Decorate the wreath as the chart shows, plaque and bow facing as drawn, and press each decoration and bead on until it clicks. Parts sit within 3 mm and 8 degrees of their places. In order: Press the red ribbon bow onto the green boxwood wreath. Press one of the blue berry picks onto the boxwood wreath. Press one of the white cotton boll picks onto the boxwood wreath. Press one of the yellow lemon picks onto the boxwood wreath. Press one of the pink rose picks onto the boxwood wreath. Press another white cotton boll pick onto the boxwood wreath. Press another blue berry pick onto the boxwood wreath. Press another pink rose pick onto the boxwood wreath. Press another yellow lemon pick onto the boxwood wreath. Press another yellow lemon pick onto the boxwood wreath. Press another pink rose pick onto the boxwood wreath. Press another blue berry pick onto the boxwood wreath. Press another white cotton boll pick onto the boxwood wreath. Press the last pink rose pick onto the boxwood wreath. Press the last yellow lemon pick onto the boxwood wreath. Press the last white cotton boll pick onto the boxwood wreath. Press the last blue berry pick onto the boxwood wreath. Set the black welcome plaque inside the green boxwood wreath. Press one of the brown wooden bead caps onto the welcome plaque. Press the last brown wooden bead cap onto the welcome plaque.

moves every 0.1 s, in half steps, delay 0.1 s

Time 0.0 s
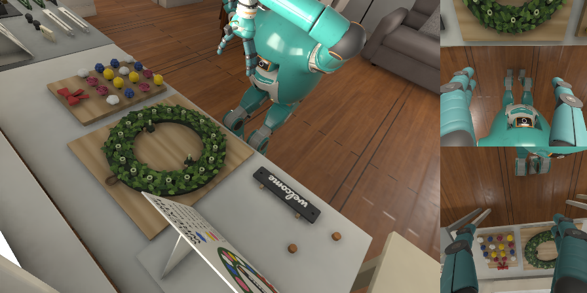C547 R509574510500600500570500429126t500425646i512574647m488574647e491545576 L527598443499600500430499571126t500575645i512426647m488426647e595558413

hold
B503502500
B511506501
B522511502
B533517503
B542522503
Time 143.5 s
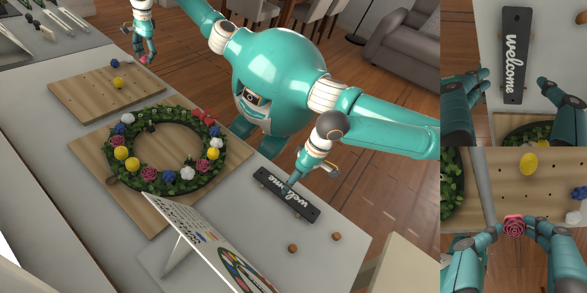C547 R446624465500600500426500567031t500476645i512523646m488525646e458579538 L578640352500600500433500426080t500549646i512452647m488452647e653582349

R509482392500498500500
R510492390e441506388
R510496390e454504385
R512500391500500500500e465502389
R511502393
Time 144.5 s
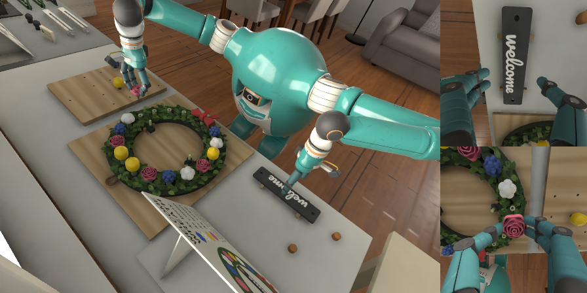C547 R451624415500600500425500566031t500476645i512523646m488525646e440583487 L578640352500600500433500426080t500549646i512452647m488452647e653582349

hold
hold
hold
hold
R500514500500498500500
R500530500
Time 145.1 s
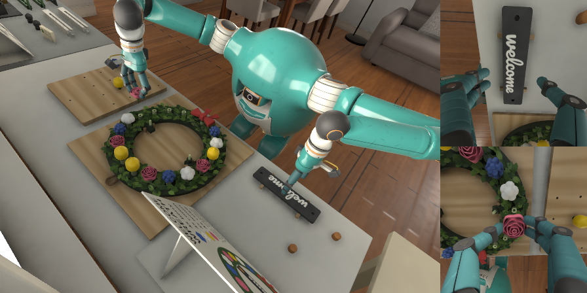C547 R451626414500600500425500566031t500476645i512523646m488525646e440584487 L578640352500600500433500426080t500549646i512452647m488452647e653582349

R500546500
R500554500
R500550500
R500540500
R500532500e500504504
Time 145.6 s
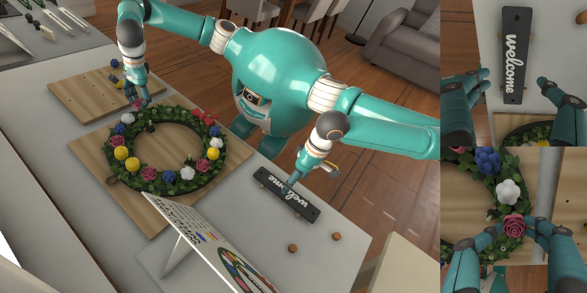C547 R452639415500600500424500565031t500476645i512523646m488525646e439589488 L578640352500600500433500426080t500549646i512452647m488452647e653582349

R500526500
R500524500
R500526500
R500526500
R500526500
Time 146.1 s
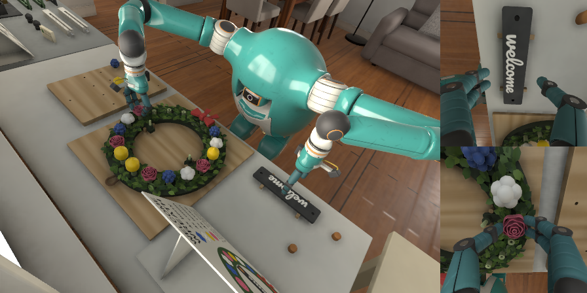C547 R452644415500600499424500565031t500476644i512523646m488525646e439590489 L578640352500600500433500426080t500549646i512452647m488452647e653582349

R500528500
hold
hold
R498512500t500515495i500488497m500487497
R498500500t500499500i500499500m500499500
R498496500t500499500i500501500m500501500
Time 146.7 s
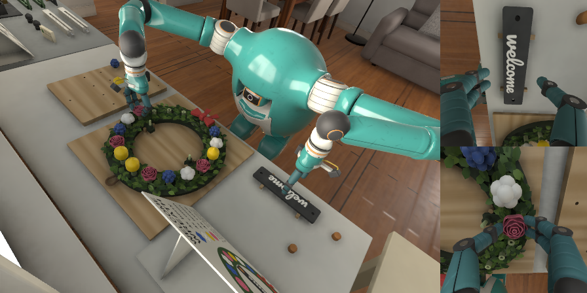C547 R452644415500600500424500565033t500475645i512524646m488526646e439590489 L578640352500600500433500426080t500549646i512452647m488452647e653582349

R500494498t500498500i500503500m500503500
R500486498t500498500i500504500m500504500
R500474500t500493500i500509500m500508500
R497454506t500490500i500511500m500511500
R490440515500502500500m500507500
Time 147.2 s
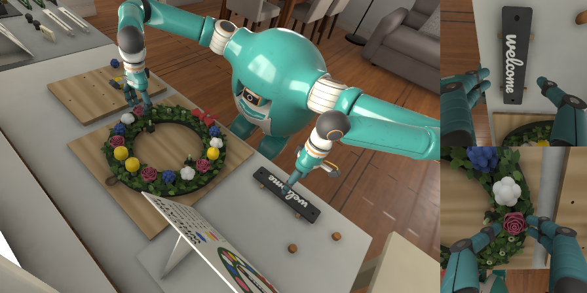C547 R451638415500600500424500565049t500467645i512533646m488534646e439588489 L578640352500600500433500426080t500549646i512452647m488452647e653582349

R473446541500508500500t500494501
R456458565500514500500
R446474576500518500500
R444488580500520500500
R444496580500520500500e519486577
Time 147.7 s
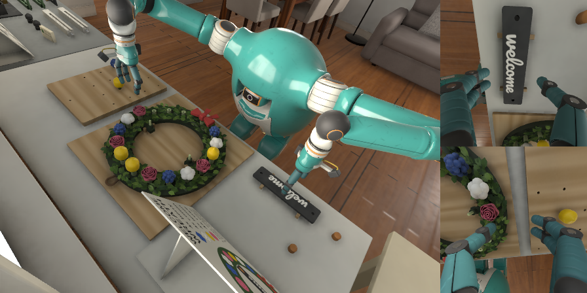C547 R439628432500600499434500575059t500461646i512537646m488537646e441584506 L578640352500600500433500426080t500549646i512452647m488452647e653582349

R444500580502520500500
R444504580500520500500
R444510578500520500500
R451520569500518500500
R461528554502514500500
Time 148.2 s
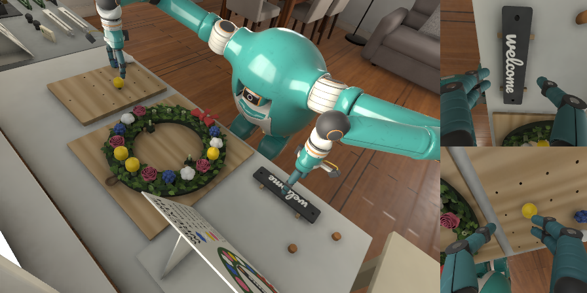C547 R424630453500600499449501586059t500461646i512537646m488537646e448582524 L578640352500600500433500426080t500549646i512452647m488452647e653582349

R478528534502508500500
R490524515
R498514504
hold
hold
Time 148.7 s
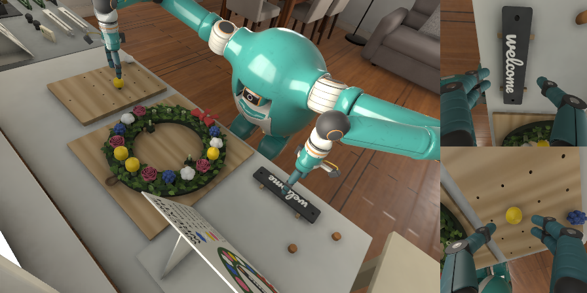C547 R421635457500600500452500588059t500461646i512537646m488537646e449583527 L578640352500600500433500426080t500549646i512452647m488452647e653582349

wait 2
R500514498500502500500t500505500i500495500m500495500
R500528498
R500540498t500505500i500495500m500495500
R500544500t500505500i500495500m500495500
R500542500t500505500i500495500m500495500
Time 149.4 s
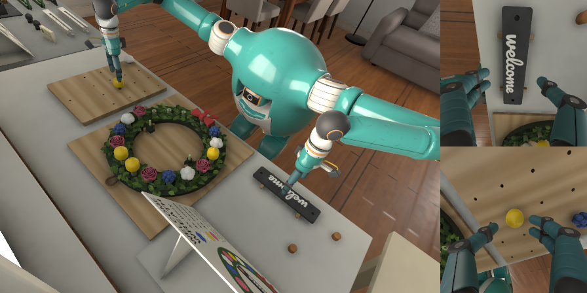C547 R421642457500600500453500588049t500466646i512533646m488533646e449584527 L578640352500600500433500426080t500549646i512452647m488452647e653582349

R498532500t500505500i500495500m500495500
R500520498t500506500i500495500m500495500
R500510500t500506500i500495500m500495500
R500504500t500506500i500496500m500495500
R500502500t500506500i500496500m500495500
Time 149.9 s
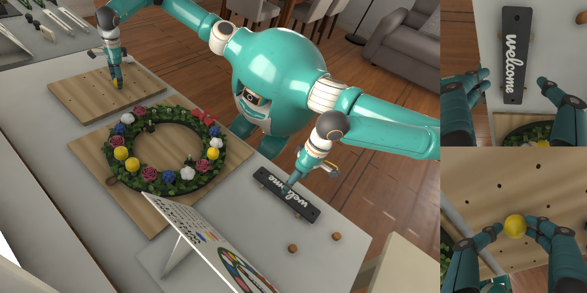C547 R421648457501600500453500588033t500475646i512525646m488525646e449585527 L578640352500600500433500426080t500549646i512452647m488452647e653582349

Rt500501500i500496500m500501500
Rt500506498i500497499m500496499
Rt500518493i500488496m500487496
Rt500527488i500481493m500479493
R500498500t500522491i500484495m500482494
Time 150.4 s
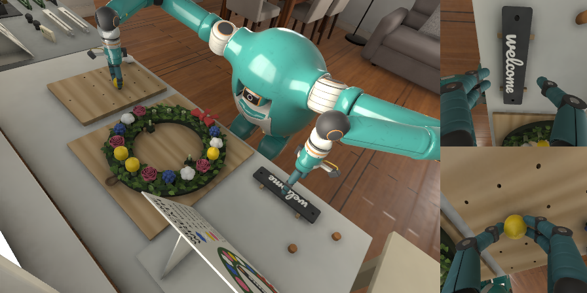C547 R421648457500600500453500588028t500479645i512523646m488524646e449585527 L578640352500600500433500426080t500549646i512452647m488452647e653582349

R500488500i500483495
R500472500t500520492
R502446498
R509424493
R525416481
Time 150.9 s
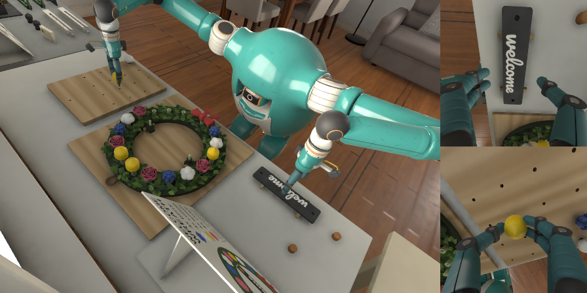C547 R422637456500600500453500588028t500479645i512523646m488524646e449583526 L578640352500600500433500426080t500549646i512452647m488452647e653582349

R543418465t500522491i500482494m500480494
R558434451t500525489i500480493m500478493
R570452442t500527487i500478491m500476491e482490449
R576470437t500529486i500477491m500475490e483490445
R579480433500498500500e482492435
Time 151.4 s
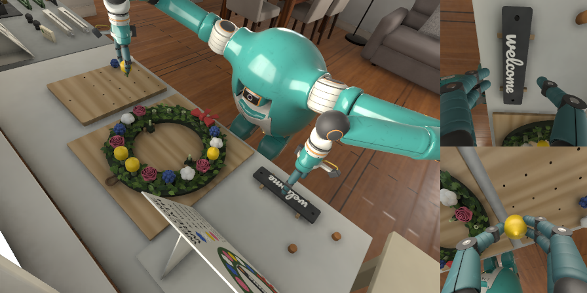C547 R438621443500600500453500588027t500479645i512523646m488524646e445581515 L578640352500600500433500426080t500549646i512452647m488452647e653582349

R581492431e482496431
R581498433e485498428
R574504439e489498426
R563510445e494496435
R543516463
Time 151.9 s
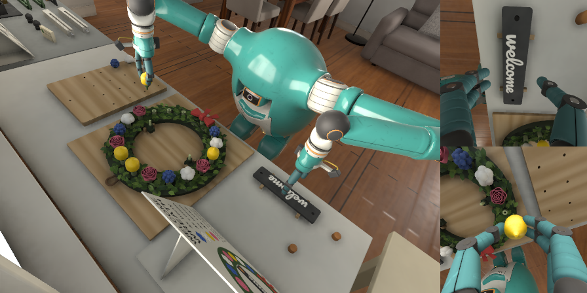C547 R459621425499600500452500588027t500479645i512523646m488524646e441580496 L578640352500600500433500426080t500549646i512452647m488452647e653582349

R525518481
R509510493
hold
hold
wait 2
R500514500
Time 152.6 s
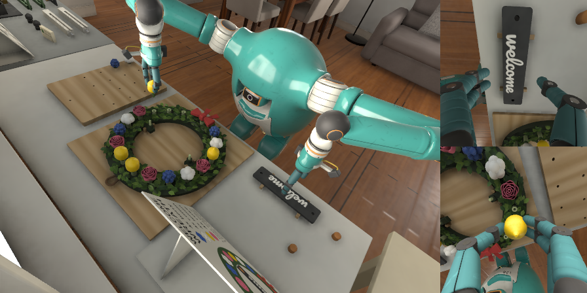C547 R462623423500600499452500588027t500479645i512523646m488524646e441581493 L578640352500600500433500426080t500549646i512452647m488452647e653582349

R498530498
R498546498502500500500
R500556500
R500552500
R500540500
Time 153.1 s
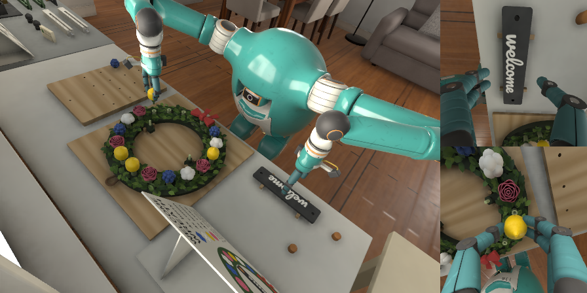C547 R462634423500600501452500588027t500479645i512523646m488524646e440585494 L578640352500600500433500426080t500549646i512452647m488452647e653582349

R500532500
R500526500
R500524500
R500524500
R498524500
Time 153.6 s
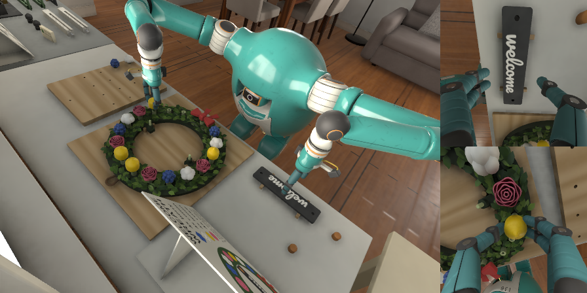C547 R462642423500600500452500588027t500479645i512523646m488524646e439588494 L578640352500600500433500426080t500549646i512452647m488452647e653582349

R500526500
R500526500t500529486i500478492m500476492
hold
R498524502
hold
R498522502t500522491i500483495m500482495
R498512502t500508498i500494499m500494499
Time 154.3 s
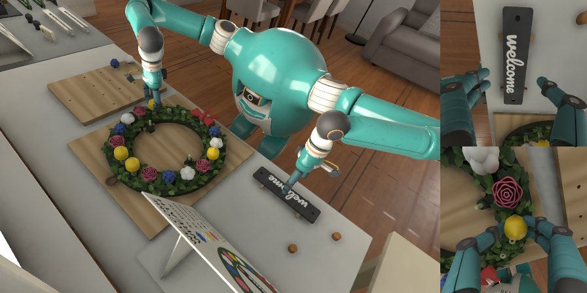C547 R462642422499600500452500588027t500479644i512523646m488524646e439588494 L578640352500600500433500426080t500549646i512452647m488452647e653582349

R498500502t500499500i500501500m500501500
R498496500t500498500i500502500m500502500
R498494500t500498500i500503500m500503500
R500484500t500497500i500504500m500504500e501488504
R500472504t500486500i500512501m500512501e503482506
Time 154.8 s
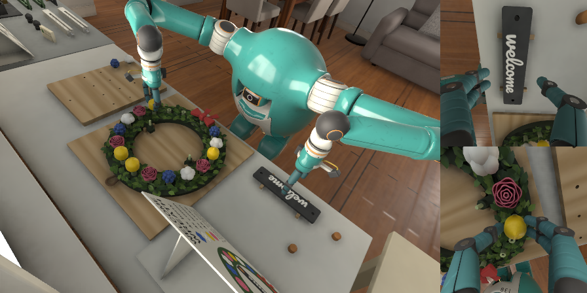C547 R462641423500600500452500588034t500475645i512526646m488528646e439587494 L578640352500600500433500426080t500549646i512452647m488452647e653582349

R494452513t500483500i500513501m500513501
R484440530t500487500m500509500
R471450557500504500500i500506500
R460470582500508500500
R452486593500510500500m500501500
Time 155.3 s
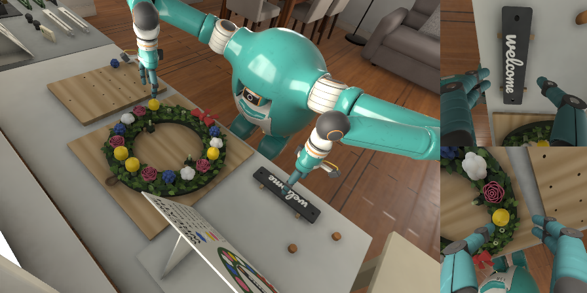C547 R456628434500600500455500589063t500459645i512539647m488539646e442582507 L578640352500600500433500426080t500549646i512452647m488452647e653582349

R450494595500512498500
R452496593500512500500
R452500593500514500500
R452502595502514500500
R450500595502512500500
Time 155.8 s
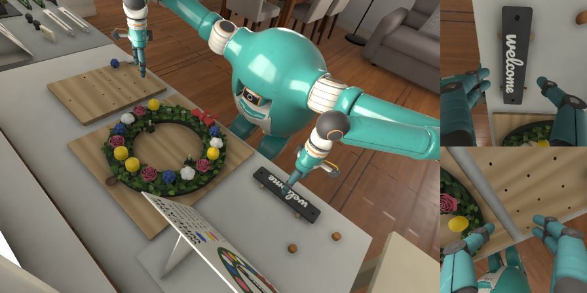C547 R442628461500600500466500594064t500459645i512540647m488540646e455580534 L578640352500600500433500426080t500549646i512452647m488452647e653582349

R450500595500512500500e554494565
R452500595500512500500e553498559
R452500593500512500500e550496549
R450502595502514500500e545496540
R450506595502514502500e540498533
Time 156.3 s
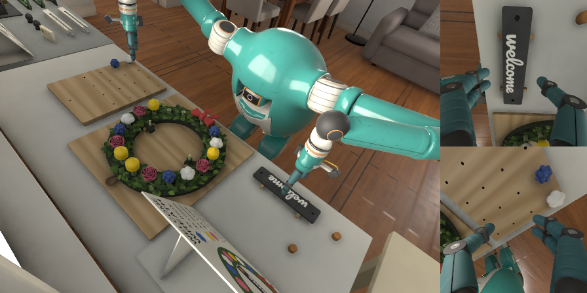C547 R428628487501600500478500597064t500459645i512540647m488540646e469578549 L578640352500600500433500426080t500549646i512452647m488452647e653582349

R452512591500512502500
R460528580500510500500
R468540563502508500500
R479538536
R492528513
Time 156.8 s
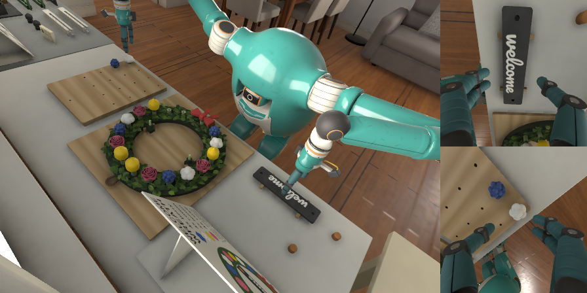C547 R419635506501600500486500599064t500459645i512540647m488540646e476577554 L578640352500600500433500426080t500549646i512452647m488452647e653582349

R498516504
hold
hold
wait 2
R500514500t500505500i500495500m500495500
R500528502
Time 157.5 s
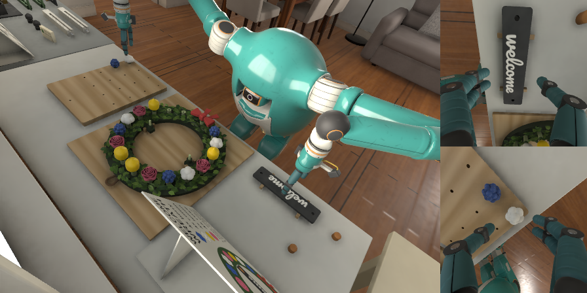C547 R418638506500600500485500599063t500459645i512540647m488540646e476577554 L578640352500600500433500426080t500549646i512452647m488452647e653582349

R500540502t500505500i500495500m500495500e500506502
R498546500498502502500t500505500i500495500m500495500e498508502
R498540500t500505500i500495500m500495500
R500530500500500500500t500505500i500495500m500495500
R500520500t500505500i500495500m500495500
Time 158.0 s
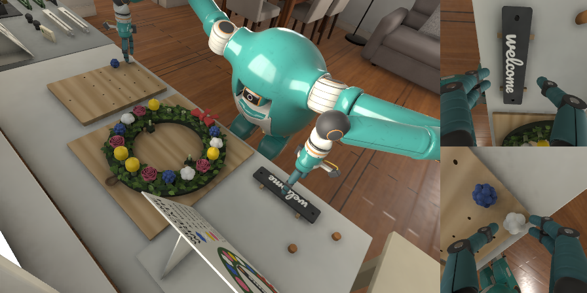C547 R418648506500600500486500599048t500467645i512532647m488532647e475578554 L578640352500600500433500426080t500549646i512452647m488452647e653582349

R500512500t500505500i500495500m500495500
Rt500505500i500495500m500495500
Rt500499500i500495500m500499500
Rt500499500i500495500
Rt500504499i500498499m500497499
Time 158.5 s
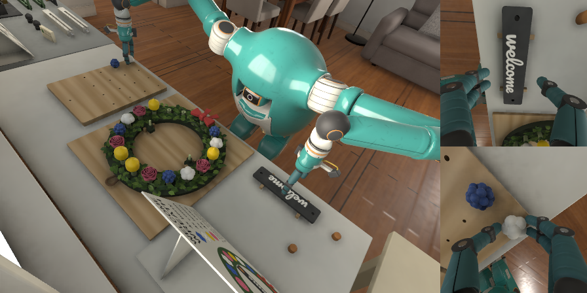C547 R418650506500600500486500599040t500470646i512526647m488528647e475578554 L578640352500600500433500426080t500549646i512452647m488452647e653582349

Rt500509498i500497499m500495499
hold
R500498500
R500488500i500496499m500495499
R500474500
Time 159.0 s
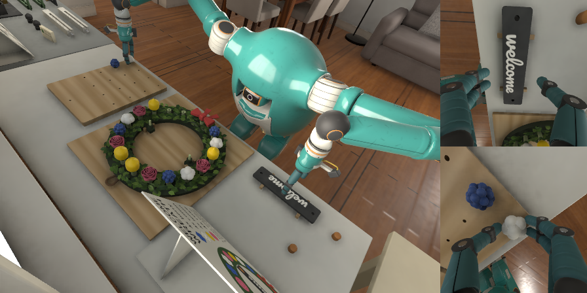C547 R418650506500600500486500599037t500472645i512526647m488528647e475578554 L578640352500600500433500426080t500549646i512452647m488452647e653582349

R502450498i500495499m500494499
R507428493e504502502
R517418476e500502500
R529420459t500508498e493500495
R544434441t500509498i500494498m500493498e485500490
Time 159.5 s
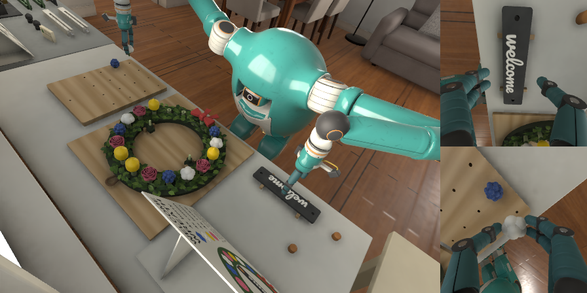C547 R421633503500600500486500599037t500472645i512526647m488527647e475578554 L578640352500600500433500426080t500549646i512452647m488452647e653582349

R551450428
R556466420500498498500
R559478417m500493499
R559488417
R559494415
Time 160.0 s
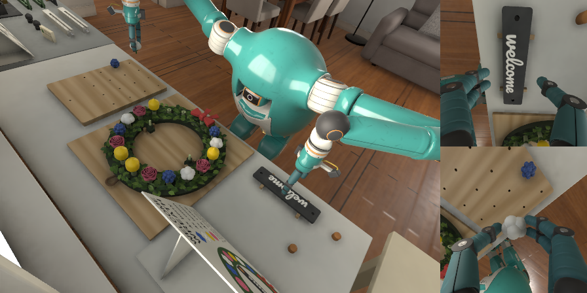C547 R434622484500600500485500599037t500472645i512526646m488527646e469577549 L578640352500600500433500426080t500549646i512452647m488452647e653582349

R561498415
R561500417
R559500417
R559500415500500498500
R559500415e445508409
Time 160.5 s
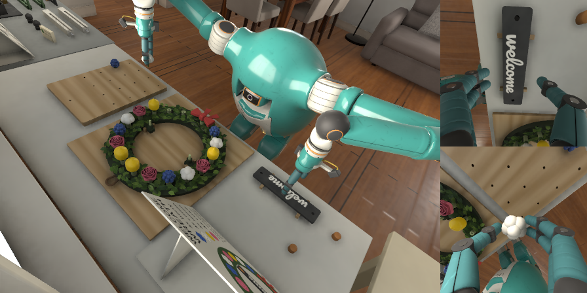C547 R452622459500600500486500599037t500472645i512526646m488527647e452580530 L578640352500600500433500426080t500549646i512452647m488452647e653582349

R559500415
R561500415500498500500
R559502417
R554506424
R546510435e488502416
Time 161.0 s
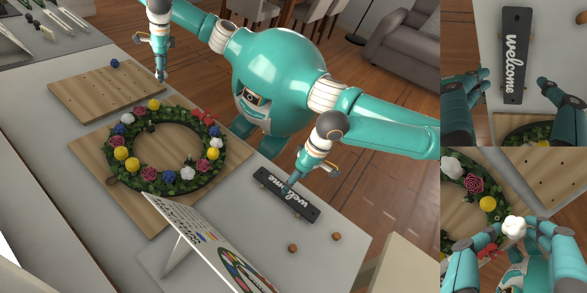C547 R469622435500600500485500599037t500472645i512526646m488527647e441581500 L578640352500600500433500426080t500549646i512452647m488452647e653582349

R532514456e497496445
R517516476e497504471
R505512491e499504488
hold
hold
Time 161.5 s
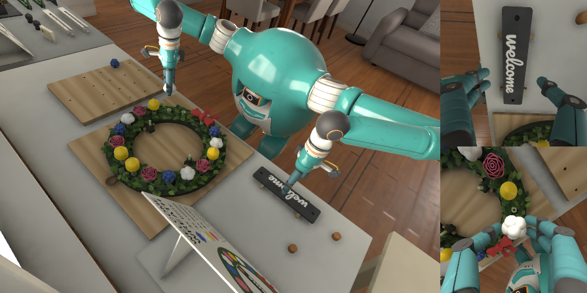C547 R475625427500600500485500599037t500472645i512526646m488527647e441582492 L578640352500600500433500426080t500549646i512452647m488452647e653582349

hold
hold
R500514500
R500528500
R498546500
R498556498
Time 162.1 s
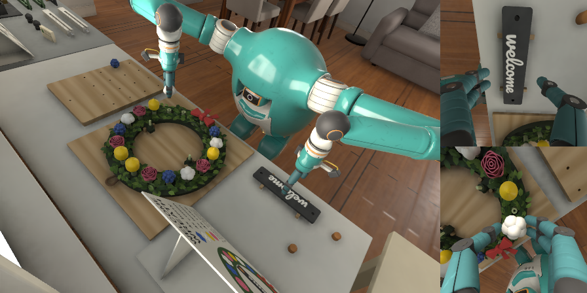C547 R475628427500600500485500599037t500472645i512526646m488527647e440583492 L578640352500600500433500426080t500549646i512452647m488452647e653582349

R500552500
R500540500
R500532500
R500526500
R500516500500502502500
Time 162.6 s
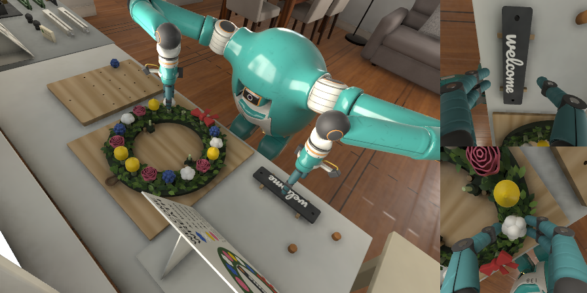C547 R475641427500600500484500599037t500472645i512526646m488527647e439589493 L578640352500600500433500426080t500549646i512452647m488452647e653582349

hold
R500500500500500500500
hold
Rt500512497i500492499m500490498
R500506500t500521493i500485496m500483495
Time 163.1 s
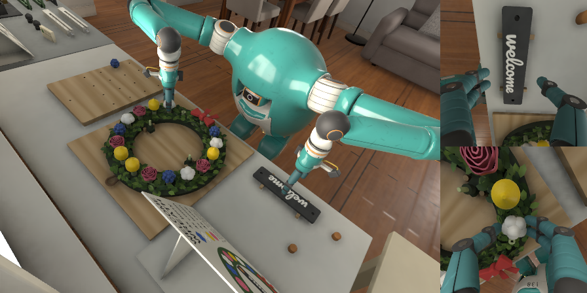C547 R475643427500600500485500599037t500473645i512526646m488527647e439589493 L578640352500600500433500426080t500549646i512452647m488452647e653582349

R500510500t500530487i500477492m500476491
R500514500m500475491
R500514500t500530487i500477492m500475491
R500516500
R500522500i500476492m500474491
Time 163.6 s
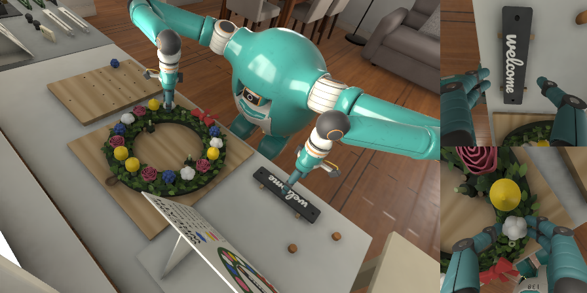C547 R475645427500600499485501599034t500475644i512525646m488527646e439590493 L578640352500600500433500426080t500549646i512452647m488452647e653582349

Rm500475492
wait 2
R500508500t500515495i500487497m500487497
R500498500t500499500i500499500m500499500
R500496500t500499500i500501500m500501500
R500494500t500498500i500502500m500502500
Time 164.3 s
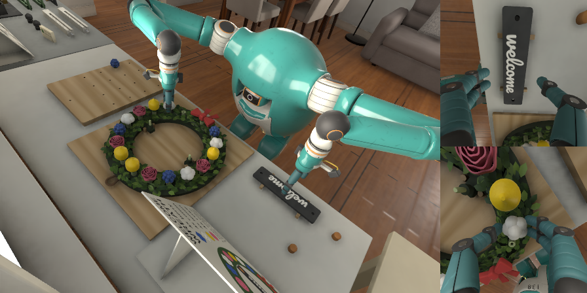C547 R475645427500600500485500599038t500473644i512527647m488529646e439590493 L578640352500600500433500426080t500549646i512452647m488452647e653582349

R500482500t500497500i500503500m500503500
R500468502t500492500i500508500m500507500
R493448509t500491501i500509500m500508500e506470513
R479434520m500505500
R456442543500504500500t500496501
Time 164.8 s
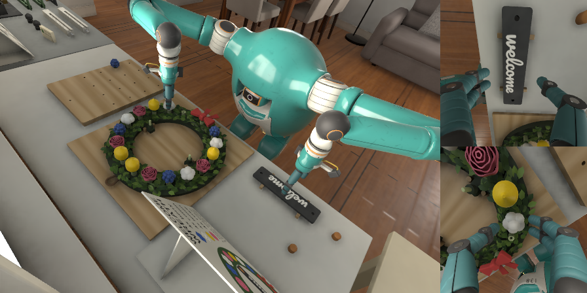C547 R473635428500600500485500599054t500464645i512535647m488536646e440585496 L578640352500600500433500426080t500549646i512452647m488452647e653582349

R436462563500508500500t500498500
R426478574500512498500
R426490576500512498500
R424496575500512500500
R422500577500512502500
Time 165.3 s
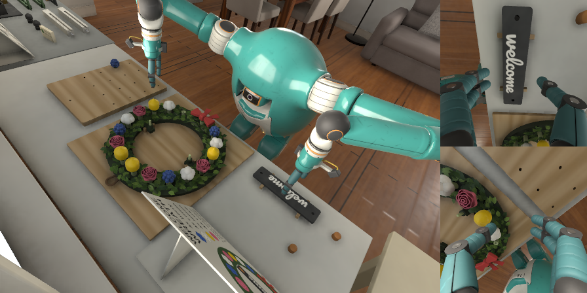C547 R455628446501600499494501600058t500462645i512537647m488537646e447582522 L578640352500600500433500426080t500549646i512452647m488452647e653582349

R422500577502512502500
R424500575502512500500
R424500575500514500500
R422500575500514502500
R422500575500512502500e528498534
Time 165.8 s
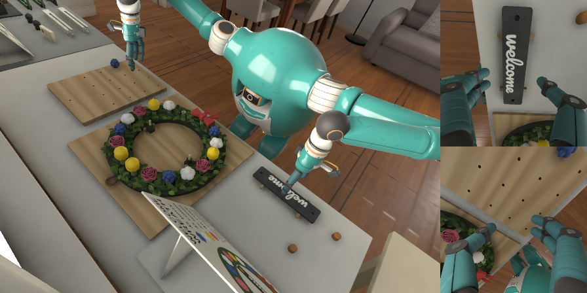C547 R434628467501600499507501600058t500462645i512537647m488537646e459578539 L578640352500600500433500426080t500549646i512452647m488452647e653582349

R424502575500512500500
R424504575500512500500
R426512574502512502500
R433526566502510502500
R445536552502508502500
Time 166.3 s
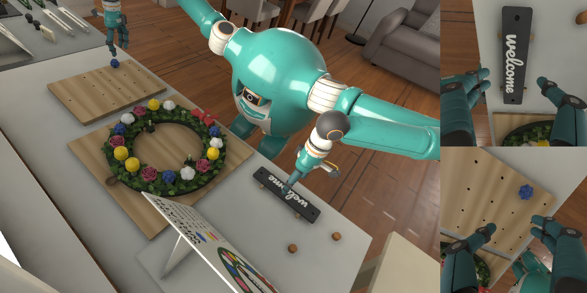C547 R413630488501600500518500598058t500462645i512537647m488537646e463578544 L578640352500600500433500426080t500549646i512452647m488452647e653582349

R468538530
R486530512500502502500
R498516504
hold
hold
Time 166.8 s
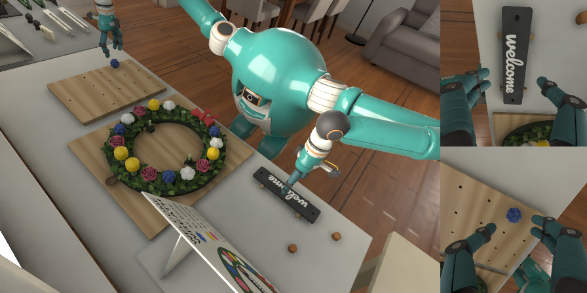C547 R407637494500600500521500598058t500462645i512537647m488537646e463578544 L578640352500600500433500426080t500549646i512452647m488452647e653582349

hold
hold
R500514498t500505500i500495500m500495500
R498528498
R498540498t500505500i500495500m500495500
R500544498t500505500i500495500m500495500
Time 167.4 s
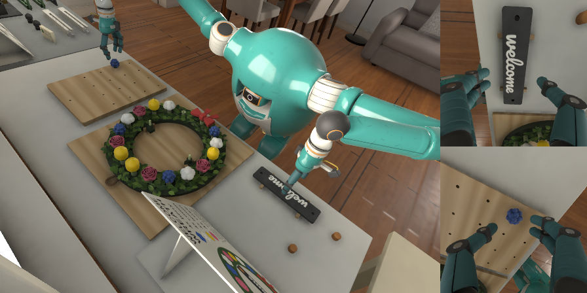C547 R407641493500600500521500598051t500465645i512534647m488533647e463578543 L578640352500600500433500426080t500549646i512452647m488452647e653582349

R500540500t500505500i500495500m500495500
R500530500500500500500t500505500i500495500m500495500
R500520500t500505500i500495500m500495500
R500510500t500505500i500495500m500495500
R500504500t500505500i500495500m500495500
